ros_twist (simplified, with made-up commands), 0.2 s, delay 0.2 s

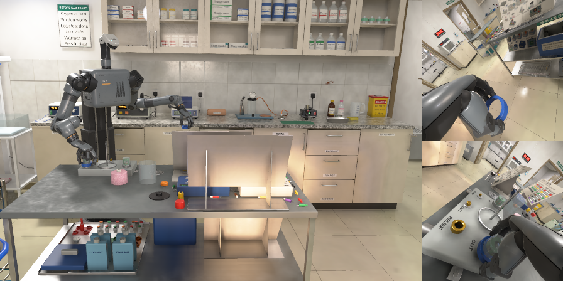R 436 -382 66, 1 0 -100, 82 57 0, 63, tips 17 7 124, 27 86 125, 6 86 125, -13 40 67. L 241 545 113, -1 0 -100, -99 -16 1, 50, tips 17 -13 123, 27 -80 125, 6 -79 124, -14 -43 56. Base. Camera 2199 -1277 656, -66 71 -24, 73 68 2

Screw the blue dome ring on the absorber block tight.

right_twist: {linear: {x: -0.005, y: -0.002, z: 0.000}, angular: {x: 0.00, y: 0.04, z: 0.81}}
right_gripper: {position: 0.063}
right_thumb: {thumb_x: 0.000, thumb_y: 0.000, thumb_z: 0.000}
right_index: {index_x: 0.000, index_y: 0.000, index_z: 0.000}
right_middle: {middle_x: 0.000, middle_y: 0.000, middle_z: 0.000}
right_ring: {ring_x: 0.000, ring_y: 0.000, ring_z: 0.000}
left_twist: {linear: {x: 0.000, y: 0.000, z: 0.000}, angular: {x: 0.00, y: 0.00, z: 0.00}}
left_gripper: {position: 0.035}
left_thumb: {thumb_x: 0.000, thumb_y: 0.000, thumb_z: 0.000}
left_index: {index_x: 0.000, index_y: -0.001, index_z: -0.005}
left_middle: {middle_x: 0.000, middle_y: 0.000, middle_z: 0.000}
left_ring: {ring_x: 0.000, ring_y: 0.000, ring_z: 0.000}
cmd_vel: {linear: {x: 0.000, y: 0.000}, angular: {z: 0.00}}
